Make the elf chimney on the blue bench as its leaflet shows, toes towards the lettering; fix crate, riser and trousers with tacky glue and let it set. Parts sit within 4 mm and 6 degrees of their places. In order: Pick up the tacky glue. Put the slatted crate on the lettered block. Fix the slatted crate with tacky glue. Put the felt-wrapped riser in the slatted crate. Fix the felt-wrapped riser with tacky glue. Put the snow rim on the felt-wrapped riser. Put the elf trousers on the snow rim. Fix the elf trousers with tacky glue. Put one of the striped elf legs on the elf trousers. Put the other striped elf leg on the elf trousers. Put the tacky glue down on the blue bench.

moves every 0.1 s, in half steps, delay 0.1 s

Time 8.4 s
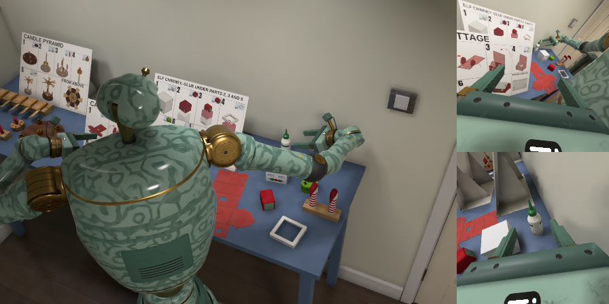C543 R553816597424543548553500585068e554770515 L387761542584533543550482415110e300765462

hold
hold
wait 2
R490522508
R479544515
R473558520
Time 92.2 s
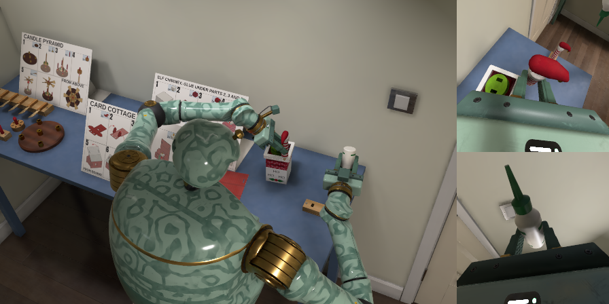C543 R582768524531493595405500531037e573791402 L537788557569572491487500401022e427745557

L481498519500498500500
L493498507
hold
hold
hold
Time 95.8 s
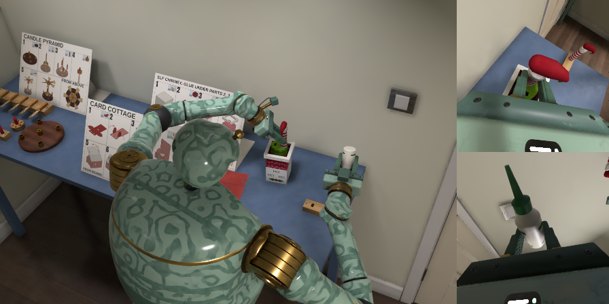C543 R582768524531493595405500531037e573791402 L539795575569572494491500400022e432749556

hold
L498504499500500500524
hold
hold
hold
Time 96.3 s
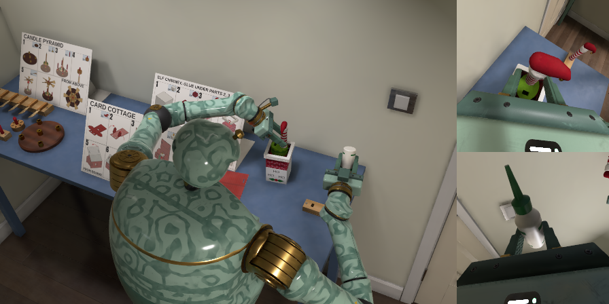C543 R582768524531493595405500531037e573791402 L539795575569572493491500400046e432749556

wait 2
L475482503
L450468501
L435464494500496504500
L439476477499494509500
L448498445500494514500
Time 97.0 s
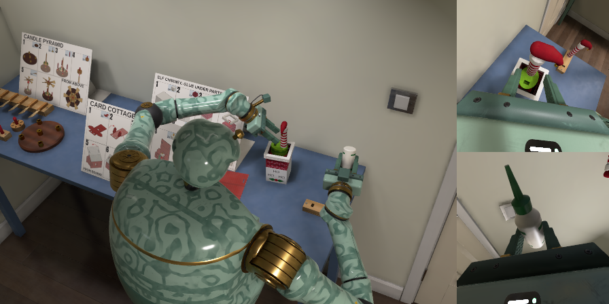C543 R582768524531493595405500531037e573791402 L531791575569572494492500400046e424746557

L459518416501498517500
L483532401501502517500e496488502
L510540399503506514507
L543548408505510508500
L565550421503512502500
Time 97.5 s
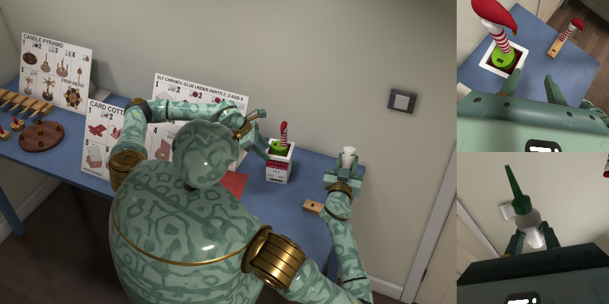C543 R582768524531493595405500531037e573791402 L524795555559581497493501400053e419743557

L579550432499512497500
L584550440500510493500
L590550446498510489500
L590548449496512488500
L589544455496512488500
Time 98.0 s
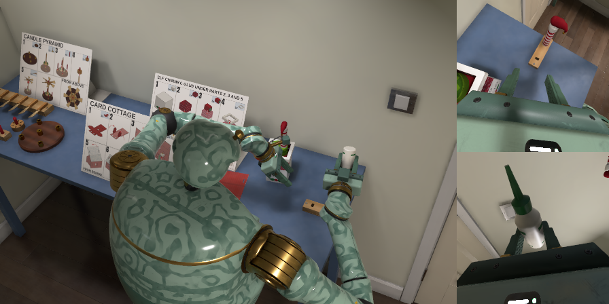C543 R582768524531493595405500531037e573791402 L544808537561579491483502401053e439753554

L580540461496510488500
L563530472496506488500
L542520482498504492500
L522510492499502494500
hold
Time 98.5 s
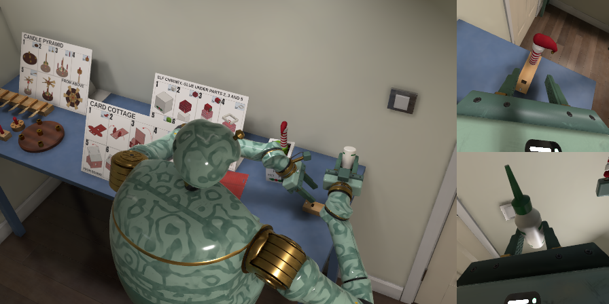C543 R582768524531493595405500531037e573791402 L562818528566573483475500403053e455763546

L500500500501500498500
hold
hold
hold
hold
L518512495
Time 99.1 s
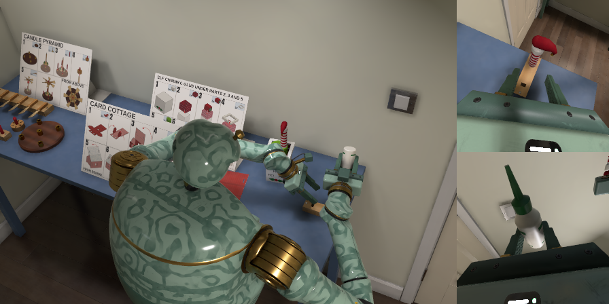C543 R582768524531493595405500531037e573791402 L563818528567572483475500403053e455763545

L535524490
L544528488
L540524490
L535522490
L532522492
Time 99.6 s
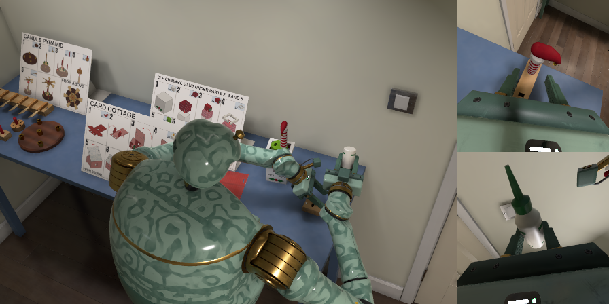C543 R582768524531493595405500531037e573791402 L571824526567572482475500403053e464766539

L530518493
L525514495
L514508497
hold
hold
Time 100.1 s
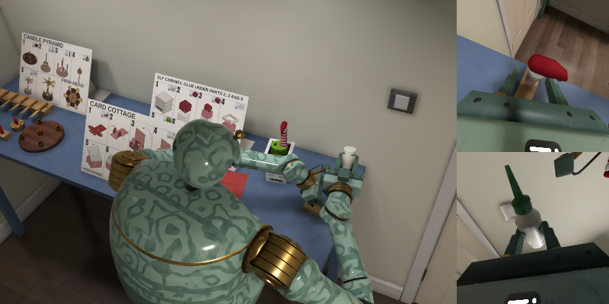C543 R582768524531493595405500531037e573791402 L578828524567572482475500403053e471768532

L498500499500500500460
hold
hold
hold
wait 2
L500484500
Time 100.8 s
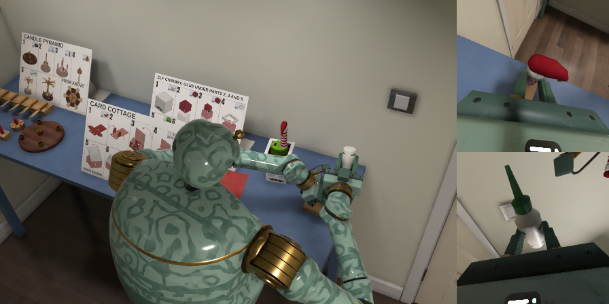C543 R582768524531493595405500531037e573791402 L578828524567572482475500403022e471768532

L500468500
L500458500
L497454501
L482444505
L464436512500498500500
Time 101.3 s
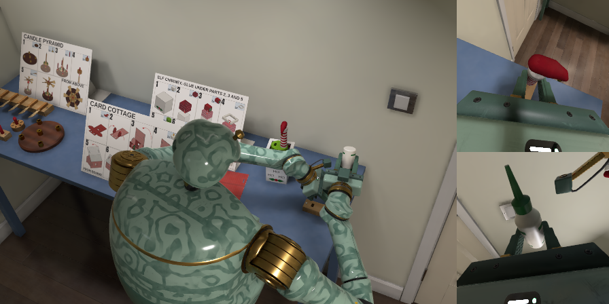C543 R582768524531493595405500531037e573791402 L578821524567572483475500403022e470764535

L435442523500496500500
L412452529498496499500
L402456534498494499500
L399456535499494502500e400468547
L401456536499496502500e401464539
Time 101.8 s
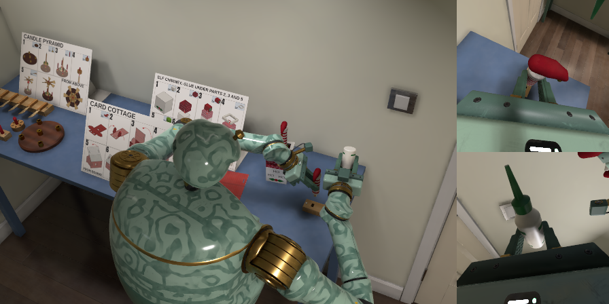C543 R582768524530493595405500531037e573791402 L561807530568571486479501402022e452757549

L401458536499496502500
L401458539497494501500
L407458545497494501500
L419456562500494500500
L436458577500494500500
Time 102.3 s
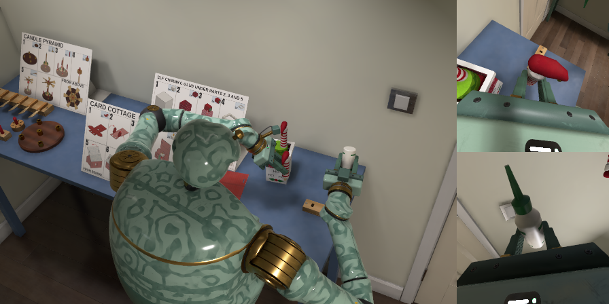C543 R582768524530493595405500531037e573791402 L536796541569572489484500401022e426749556

L456462586499494502500
L472470587
L485476571500496500500
L490484548
L494490524
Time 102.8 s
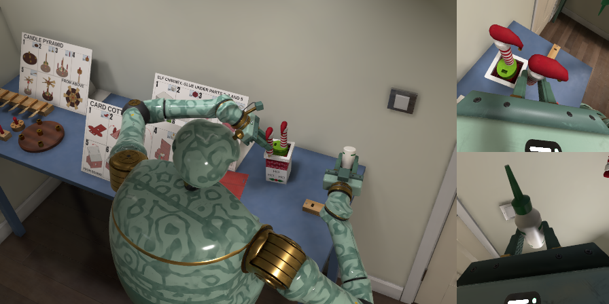C543 R582768524531493595405500531037e573791402 L526787561569572491488500401022e415744557

hold
hold
hold
hold
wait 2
L513502525500498500500
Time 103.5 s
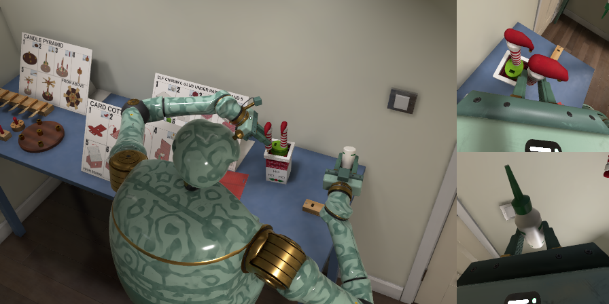C543 R582768524531493595405500531037e573791402 L525786565569572492489500401022e415743557

L525506550
L531508558500498500500
L527506551
L517506532
L508506517503498499500
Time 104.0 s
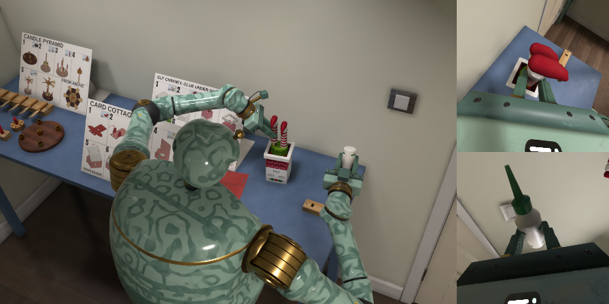C543 R582768524531493595405500531037e573791402 L531788576569572492490499401022e423745557

hold
L500502500
hold
L498500499
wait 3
L500504500
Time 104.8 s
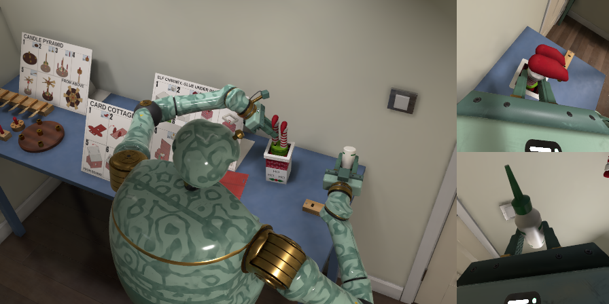C543 R582768524531493595405500531037e573791402 L532789577569572494491500400022e425745557

L501508498
L499508497
L498508499
L498508499
L500508500
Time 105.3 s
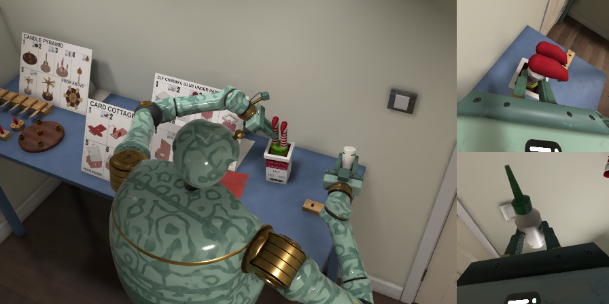C543 R582768524531493595405500531037e573791402 L532791577569572494491500400022e425746557

L500506500
hold
hold
hold
L500504500
L498510499
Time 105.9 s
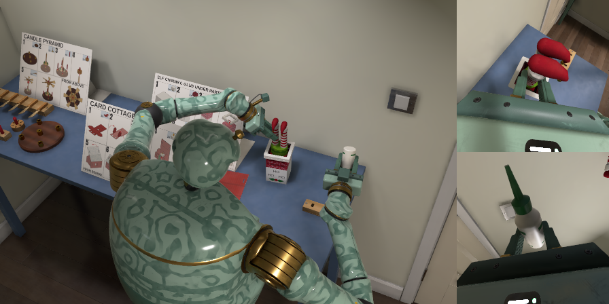C543 R582768524531493595405500531037e573791402 L532792577569572494491500400022e425747557

L498514499
L500514500
L500508500
hold
hold
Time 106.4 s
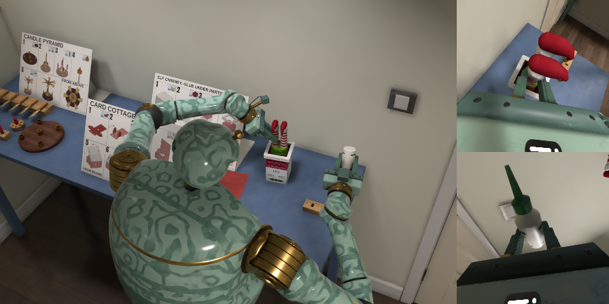C543 R582768524531493595405500531037e573791402 L532794577570572494491500400022e425748556

L500506500499500502524
hold
hold
hold
hold
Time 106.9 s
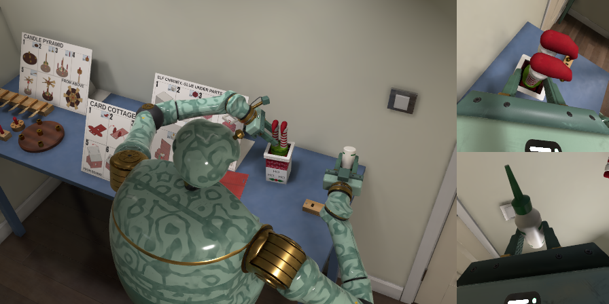C543 R582768524531493595405500531037e573791402 L532796577569572493491500400046e426748556

hold
hold
R519498474 L474482500
R540498450 L448466500
R557498427 L432458494
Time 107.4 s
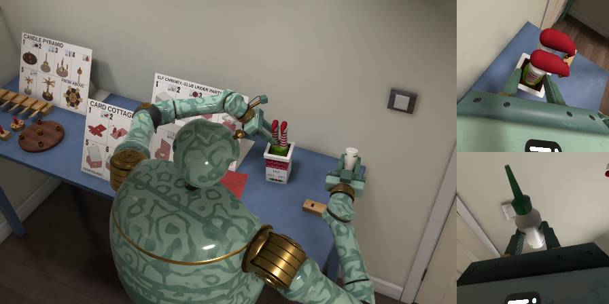C543 R585768521531493595405500531037e573791400 L529793578569572493491500400046e424748557

R567498419 L433458483
R571498415 L440454464
R574498415 L454450454e437468490
R574498412 L486444484
R573498414 L519442526
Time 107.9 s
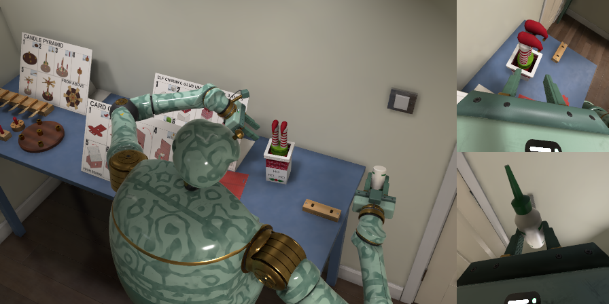C543 R602768500530493595405500530037e576780378 L514782571569572494491501400046e407741555

R571500420 L533452541498500499500
R569500426 L528468535
R552498438 L512482518
R537498455
R521500475
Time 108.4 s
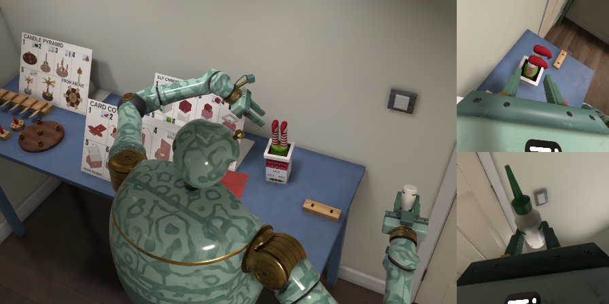C543 R618768481531493595405500531037e573772363 L520773578569572493491500400046e413737557

hold
hold
R500498500
B500500501
B502502508
B507505520
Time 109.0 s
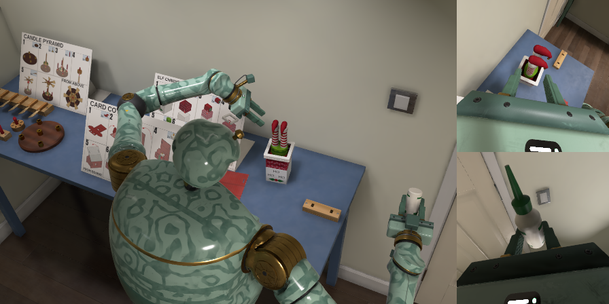C543 R620768479531493595405500531037e572772362 L520773578569572494491500400046e413737557

L498500503 B512510534
B515514547
B519517558
B522519567
B524521574
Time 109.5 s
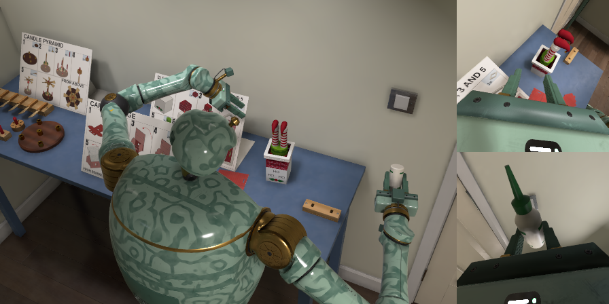C543 R612768508518493598402500518037e580772385 L499773593570572503504500400046e396737557

B525523577
B525523577
B524522575
B522521569
B520518561
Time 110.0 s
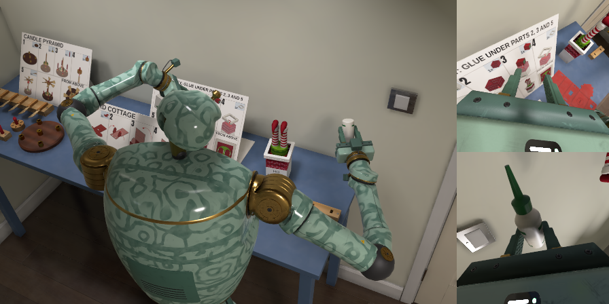C543 R583768562491493599400500491037e586772434 L452773613566572522531500405046e362737551

B517514550
B512510537
B507507522
B503503509
hold
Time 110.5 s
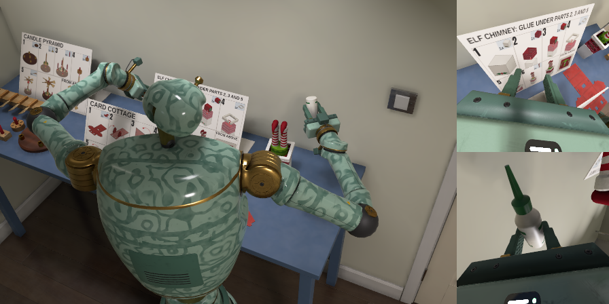C543 R559768589475493597403500475037e582772464 L422773619562572532546500411046e343737543

hold
hold
hold
hold
hold
